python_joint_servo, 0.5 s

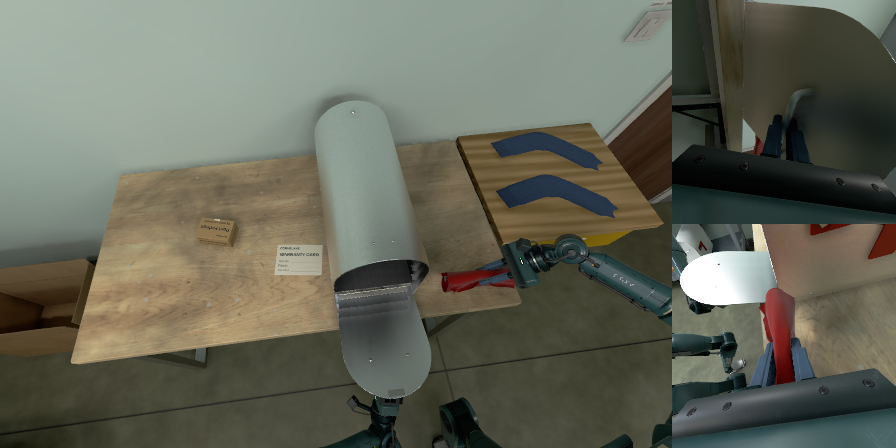R joints 86 69 -90 96 -51 58 -61, 495 -246 915, 19 71 -67, 96 -26 0, 21. L joints 54 34 -122 103 -87 -91 35, 409 69 828, 77 -41 49, -49 12 86, 8. Torso joints 305. Base. Camera 372 222 1728, 46 -17 -87, -37 -93 -1
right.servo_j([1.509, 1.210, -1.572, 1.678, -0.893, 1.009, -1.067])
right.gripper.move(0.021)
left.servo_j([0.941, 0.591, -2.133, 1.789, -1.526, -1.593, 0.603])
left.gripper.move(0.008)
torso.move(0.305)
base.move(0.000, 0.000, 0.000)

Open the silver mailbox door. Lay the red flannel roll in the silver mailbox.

right.servo_j([1.509, 1.212, -1.571, 1.679, -0.893, 1.008, -1.068])
right.gripper.move(0.012)
left.servo_j([0.860, 0.529, -2.106, 1.610, -1.598, -1.644, 0.682])
left.gripper.move(0.000)
torso.move(0.306)
